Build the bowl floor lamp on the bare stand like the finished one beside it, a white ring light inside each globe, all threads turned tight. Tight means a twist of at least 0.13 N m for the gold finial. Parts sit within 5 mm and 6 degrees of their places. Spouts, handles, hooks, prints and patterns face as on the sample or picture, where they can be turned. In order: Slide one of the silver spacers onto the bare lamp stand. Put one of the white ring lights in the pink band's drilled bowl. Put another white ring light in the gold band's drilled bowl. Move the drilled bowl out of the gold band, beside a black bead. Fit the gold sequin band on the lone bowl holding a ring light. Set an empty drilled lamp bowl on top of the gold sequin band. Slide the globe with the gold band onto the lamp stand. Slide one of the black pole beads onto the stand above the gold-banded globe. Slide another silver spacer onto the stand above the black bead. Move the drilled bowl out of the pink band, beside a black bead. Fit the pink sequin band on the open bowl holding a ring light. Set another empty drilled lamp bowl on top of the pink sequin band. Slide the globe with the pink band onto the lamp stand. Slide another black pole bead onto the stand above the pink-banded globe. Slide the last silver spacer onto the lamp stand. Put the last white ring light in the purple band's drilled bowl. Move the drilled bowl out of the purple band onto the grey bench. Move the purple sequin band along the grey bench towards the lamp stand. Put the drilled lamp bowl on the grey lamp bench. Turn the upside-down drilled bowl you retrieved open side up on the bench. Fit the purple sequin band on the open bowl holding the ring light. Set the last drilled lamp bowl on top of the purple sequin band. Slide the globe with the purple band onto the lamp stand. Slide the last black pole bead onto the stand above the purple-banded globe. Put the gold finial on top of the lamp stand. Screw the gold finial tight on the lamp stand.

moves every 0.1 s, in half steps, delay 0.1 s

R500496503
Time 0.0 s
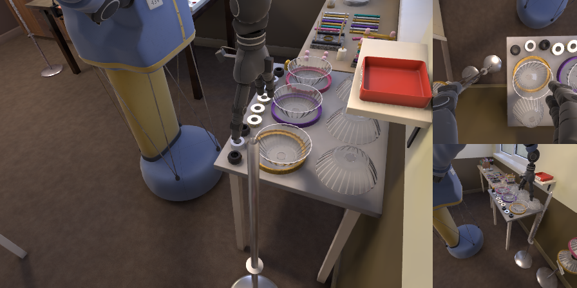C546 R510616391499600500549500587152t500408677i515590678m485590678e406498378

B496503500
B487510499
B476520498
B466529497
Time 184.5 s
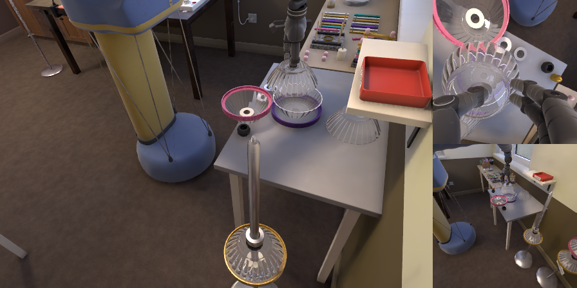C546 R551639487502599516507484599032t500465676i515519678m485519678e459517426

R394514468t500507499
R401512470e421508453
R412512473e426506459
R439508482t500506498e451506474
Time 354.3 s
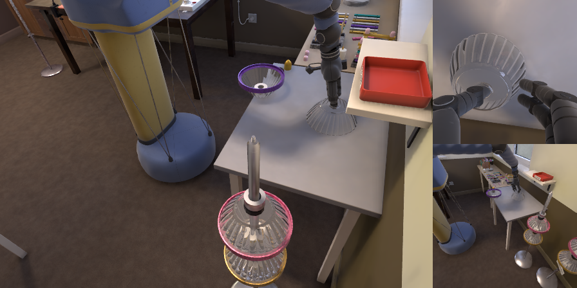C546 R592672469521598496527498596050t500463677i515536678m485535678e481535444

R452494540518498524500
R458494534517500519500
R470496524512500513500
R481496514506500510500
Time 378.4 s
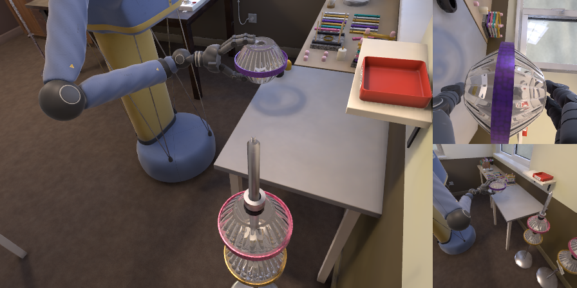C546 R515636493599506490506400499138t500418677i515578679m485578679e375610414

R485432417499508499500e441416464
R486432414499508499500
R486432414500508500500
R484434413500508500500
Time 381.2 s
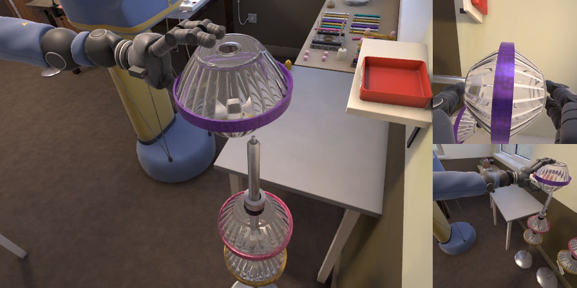C546 R491569356587505451504400497138t500418677i515578679m485578679e307542414

R512496495500502500500
hold
R498494504
hold
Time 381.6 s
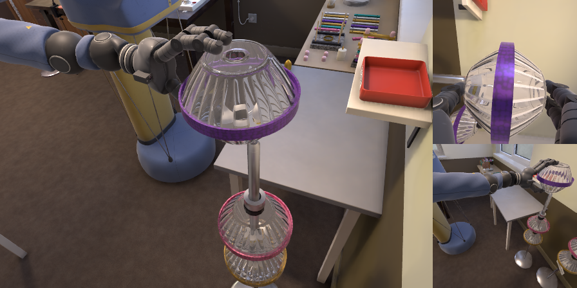C546 R493569354587505451505400497138t500418677i515578679m485578679e310543412

hold
hold
hold
hold
hold
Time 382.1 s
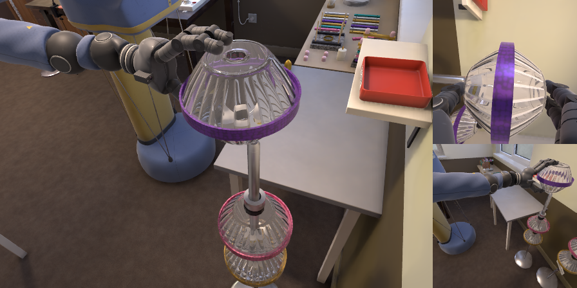C546 R493570354587505451505400497138t500418677i515578679m485578679e311543412

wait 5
R509500498
R519508491
R528518489499500499500
R528524489
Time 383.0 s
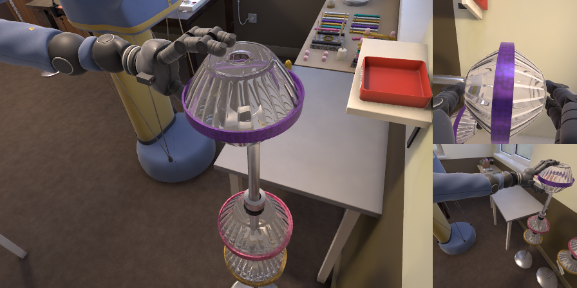C546 R495571353587505451505400497138t500418677i515578679m485578679e313544411

R516524494
R504520502
R497518505
R498516504
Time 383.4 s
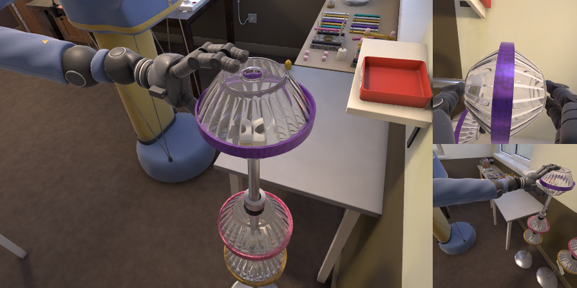C546 R499577351587505451504400497138t500418677i515578679m485578679e317547409

R500518503
R500522503
R498532504e510504494
R498544504e515506492
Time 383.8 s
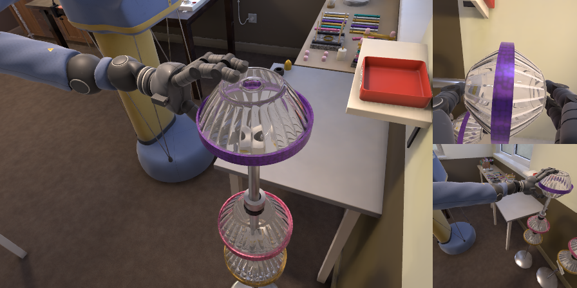C546 R499582351587505450504400497138t500418677i515578679m485578679e318548408

R501560504e522514491
R501580504e528522489
R500588503
R499584501
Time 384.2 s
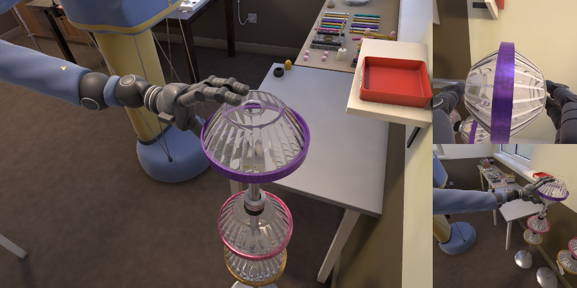C546 R499595351587505451504400497138t500418677i515578679m485578679e322550407

R498562504
R498540504
R500526506
R501522504
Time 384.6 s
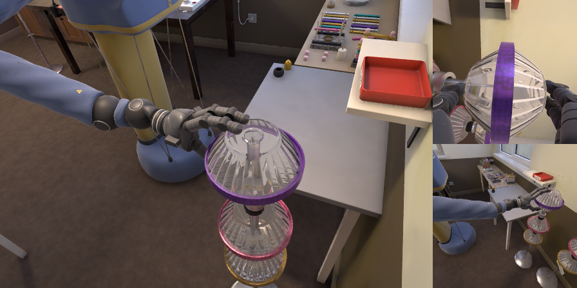C546 R498610351587505451504400497138t500418677i515578679m485578679e327554405

R500522503
R499524501
R499532501
R500536503
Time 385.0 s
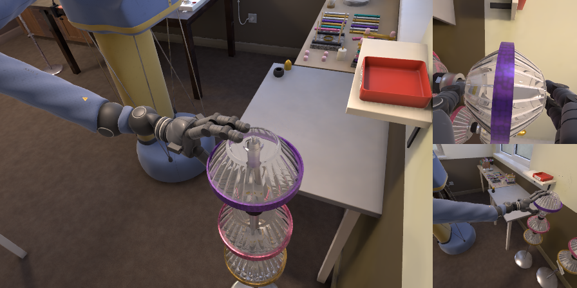C546 R499616351587505451504400497138t500418677i515578679m485578679e329556405

R500530506
R498518504t500510502i500493501m500494501
R499506501t500503501i500498501m500498501
R500500503t500499500i500501500m500501500
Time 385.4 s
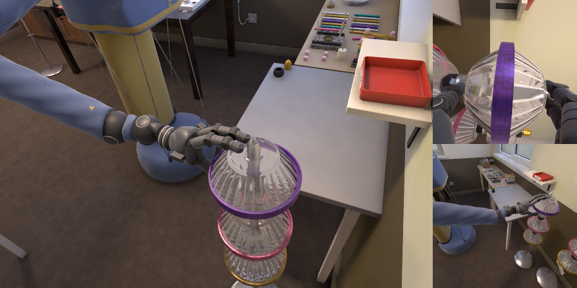C546 R499623351587505451504400497138t500418677i515578679m485578679e331559404

Rt500498500i500502500m500502500
Rt500498500i500503500m500503500
Rt500497500i500505500m500505500
Rt500496502i500509500m500509500
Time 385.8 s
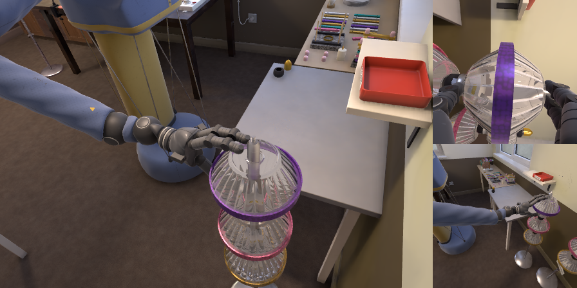C546 R499623351587505450504400497144t500414676i515581679m485581679e332560404

Rt500495501
Rt500495500i500505500
Rt500498499m500501500
hold
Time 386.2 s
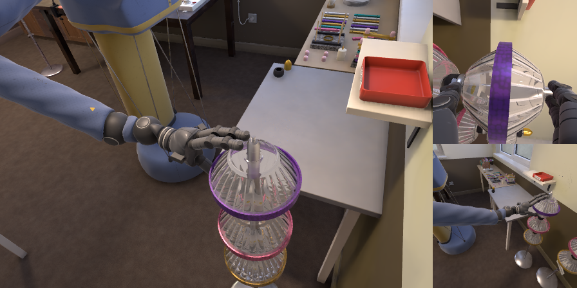C546 R499623351587505450504400497152t500408677i515590678m485590679e332560404

Rt500501500
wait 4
R497494503
hold
hold
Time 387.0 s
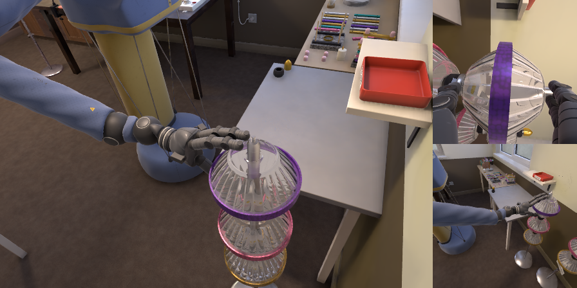C546 R498623351587505450504400497152t500408677i515591678m485590679e332560404

R500496503
hold
R498496504
R490496509
R476496516
R459496526
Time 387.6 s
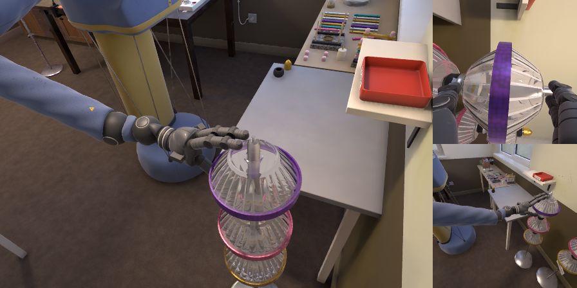C546 R498623351587505450504400497152t500408677i515590678m485590679e331559404

R445494535
R437492540
R434492540t500504500i500496500m500497500
R448492532t500512500i500488500m500489500
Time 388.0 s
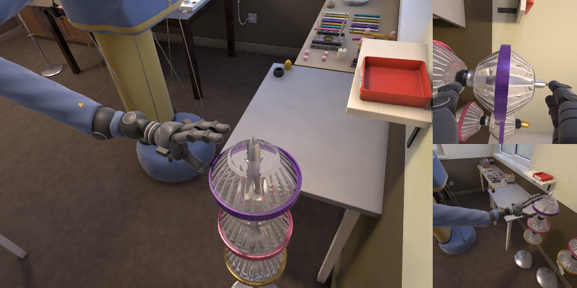C546 R487623358587505450504400497152t500408677i515590678m485590679e322556407

R464496526500498500500
R477498531500494503500t500510499i500490499m500490499
R485500543500492506500t500508499i500490499m500491499
R492504563501488510500t500507499i500489499m500490499
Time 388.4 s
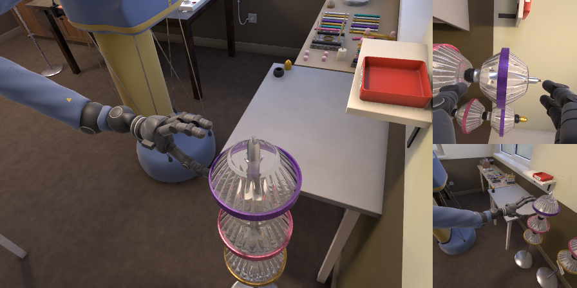C546 R478622364587506452505400497136t500420677i515578679m485578679e315552410

R505510581502482511500t500506500i500489500m500489500
R517516595502478514500t500506500i500488500m500488500
R526518599500474518500t500507500i500487500m500488500
R532516600500472521500t500508500i500488500m500488500
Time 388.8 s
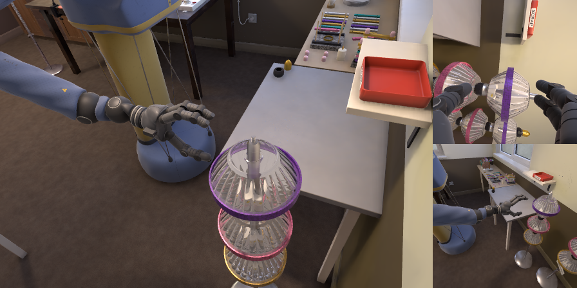C546 R479625380592514462514401497114t500428676i515565678m485565678e311549412

R534516598501470523500t500509500i500488500m500488500
R535516597500468524500t500509500i500488500m500488500
R535516591497468524500t500509500i500495500m500489500
R536516589496470522500t500509500i500495500m500495500
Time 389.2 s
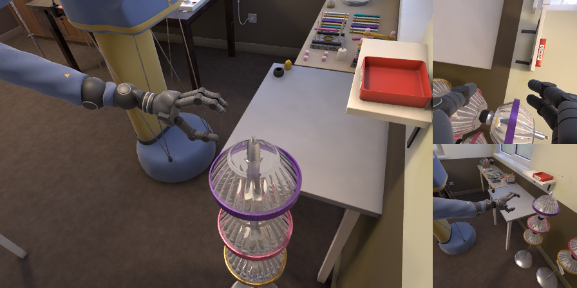C546 R486630401594528481529404502090t500438676i515550678m485551678e311548412

R534514584496470522500t500509500i500496500m500496500
R535512582494470524500t500510500e534504481
R533514577493470522500t500501500i500498500m500497500
R539514586490466525500t500505500i500494500m500494500
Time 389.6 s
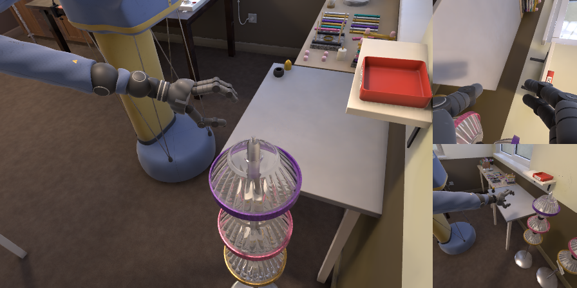C546 R492634418591542498542410512073t500449676i515545678m485545678e316550409

R540514588490468525500t500501500i500499500m500499500
R533514577489472521500t500506500i500496500m500497500
R532512576487472519500t500503500i500502500m500502500
R532512573487472519500m500502500
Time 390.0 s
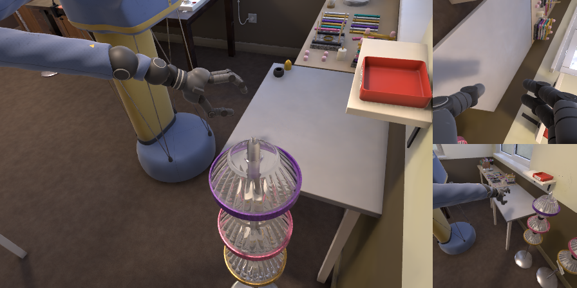C546 R500638435582556514550419530067t500452676i515542678m485541678e328553405

R534510574485472519500
R534512574485474519500
R534512574485474516500e596508482
R534512574484474515500e597504483
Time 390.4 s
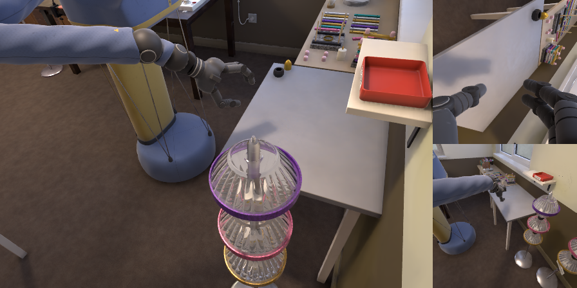C546 R507642451570568522553430548066t500455676i515543678m485543678e346556400

R534512574482474513500e600504486
R533512577481474514500
R532514576479476513500
R533514577480476510500
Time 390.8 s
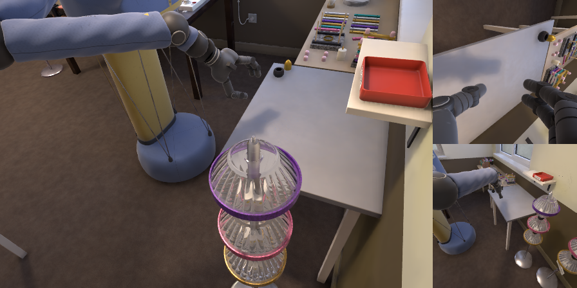C546 R513646466558577525548442566066t500455676i515543678m485543678e368557397

R533516577481476509500e613500504
R533514577480476507500
R535514579478476509500
R533516583478476506500
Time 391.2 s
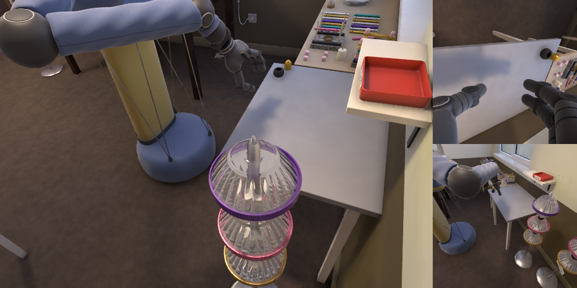C546 R520650482549584523538455581066t500455676i515543678m485543678e393557398

R536516583479476503500e623498530
R536520586479478503500
R537518587479478503500
R537522593477478501500
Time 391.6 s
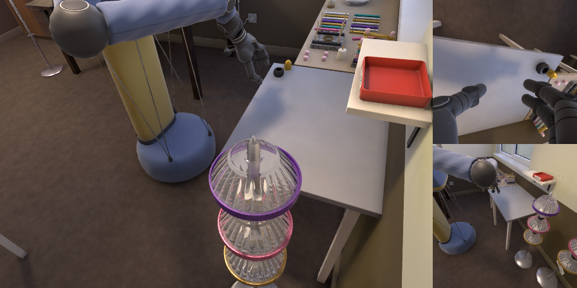C546 R528654499543589518523470592066t500455676i515543678m485543678e420557404

R539524596477478499500e628504560
R542526596479478497500e621506564
R542528596480480496500e615512572
R542532596482482495500e606520575
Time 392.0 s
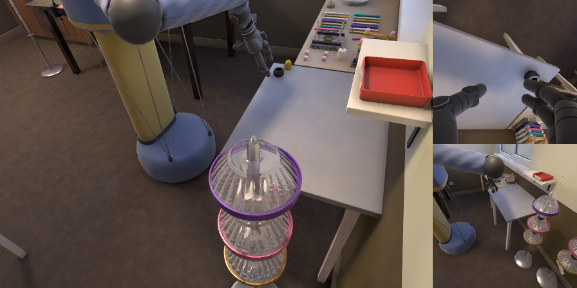C546 R537660518541591511507485599066t500455676i515543678m485543678e449558418

R541536592483482496500e597526580
R536538577486486496500e575530567
R530536559490490495500e552526553
R520530535495494497500
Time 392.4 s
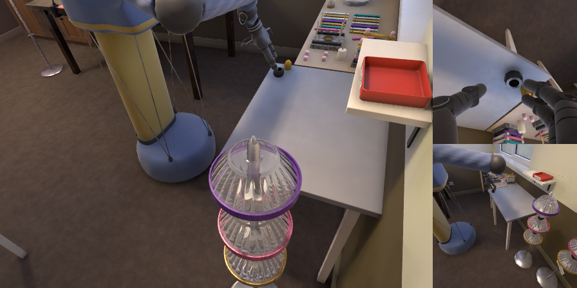C546 R545668537542591505494497600066t500455676i515543678m485543678e470563434

R512522519497496497500
R504512510499498499500
hold
hold
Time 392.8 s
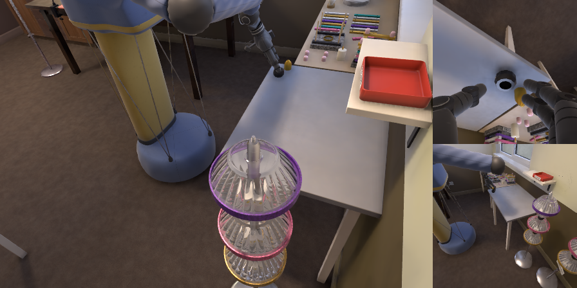C546 R549673542544590504491500600066t500455676i515543678m485543678e474567440

hold
hold
hold
R500498500
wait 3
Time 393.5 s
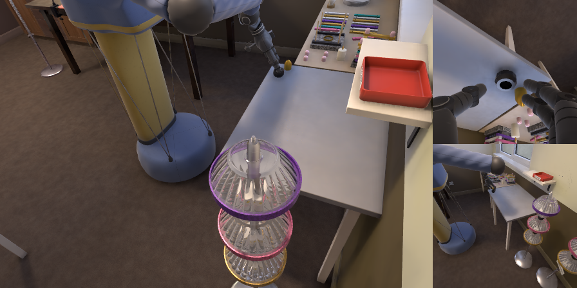C546 R549673542544590504491500600066t500455676i515543678m485543678e474567440

R501510501
R504522502
R507532502
R508532503
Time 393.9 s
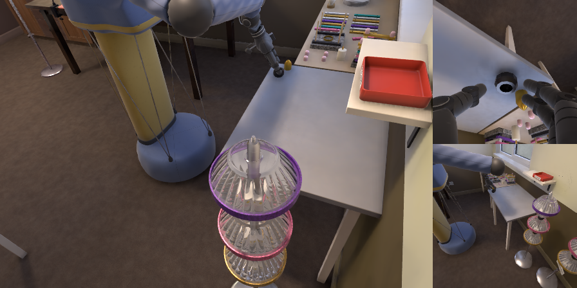C546 R550677541544590504491500600066t500455676i515543678m485543678e474568440

R508528503
R508520503
R503510503
hold
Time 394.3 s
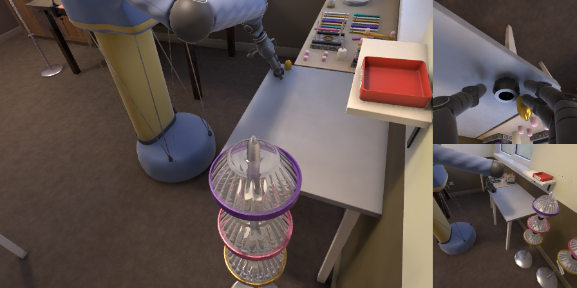C546 R551682542544590504491500600066t500455676i515543678m485543678e474573441

hold
Rt500504500i500496500m500496500
Rt500505500i500495500m500495500
Rt500505500m500495500
Rt500505500i500495500m500495500
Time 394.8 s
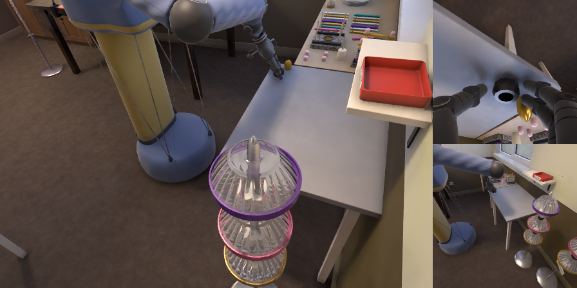C546 R551683542544590504491500600061t500457676i515541678m485541678e474573441

Rt500505500i500495500m500495500
Rt500505500i500495500m500495500
Rt500505500i500495500m500495500
Rt500505500i500495500m500495500
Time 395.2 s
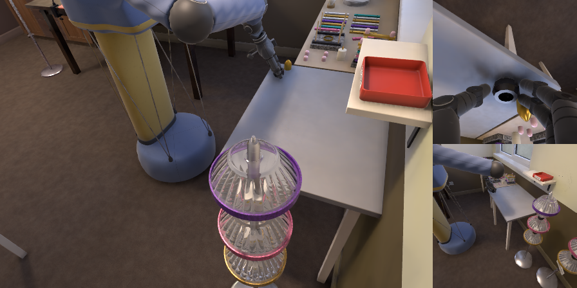C546 R551683542544590504491500600050t500463677i515536678m485535678e474573441

Rt500505500i500495500m500495500
Rt500499500i500495500m500500499
Rt500501500i500499500m500498500
Rt500507498i500496499m500494498
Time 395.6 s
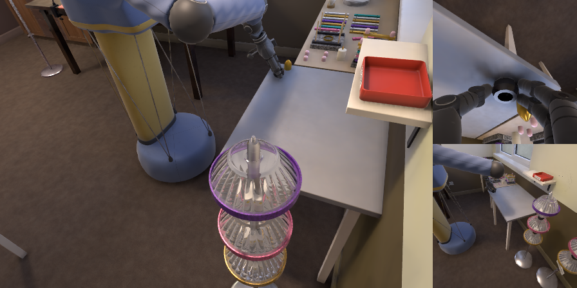C546 R551683542544590504491500600045t500465677i515532678m485533679e474573441

Rt500514496i500493498m500490498
Rt500517495i500489497m500487497
hold
hold
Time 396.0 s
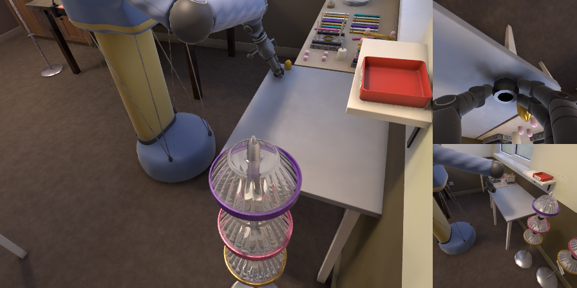C546 R551683542544590504491500600043t500467676i515532678m485532678e474573441

R500486503e503488500
R500472503
R501460501
R499454499
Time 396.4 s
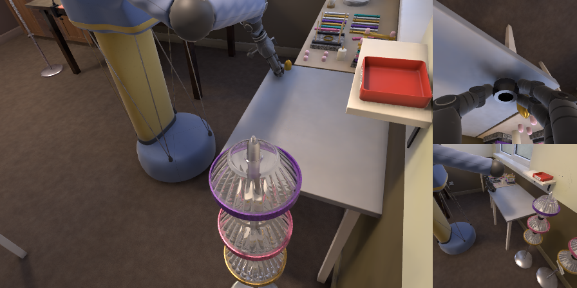C546 R551680542544590504491500600042t500467676i515531678m485532678e474571441

R495452488
R492450475
R487442452500502500500e468454461
R483434432500504500500
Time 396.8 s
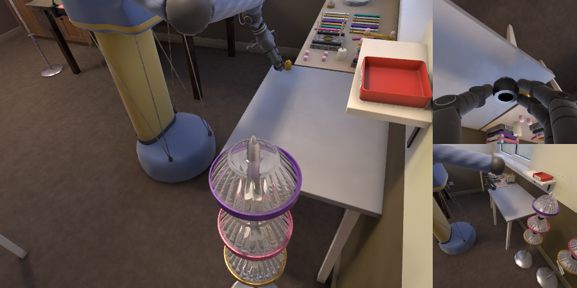C546 R551671539544590504491500600042t500467676i515531678m485532678e473565438

R478434418500504500500
R477438411499504501500
R477440411499504501500e427456439
R477442411500504500500e420458443
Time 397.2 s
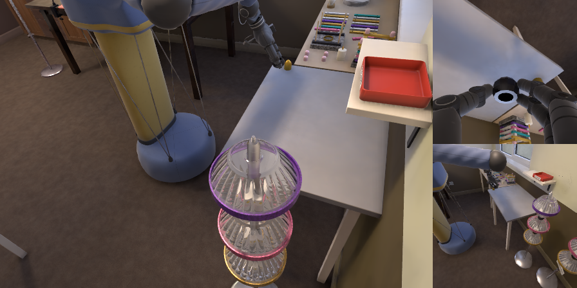C546 R546657522544590503494500600042t500467676i515531678m485532678e461555425

R475444408500506500500e414460442
R475446408499506501500
R476446406499506501500
R476448406500506500500
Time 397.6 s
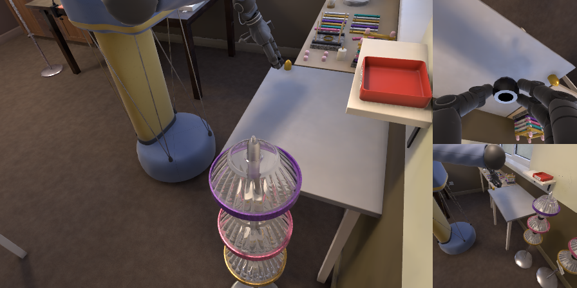C546 R541646502544590501497500600042t500467676i515531678m485532678e444545414

R476446406500506500500e412468458
R473448409499506501500
R475448408499506501500
R473448406500506500500
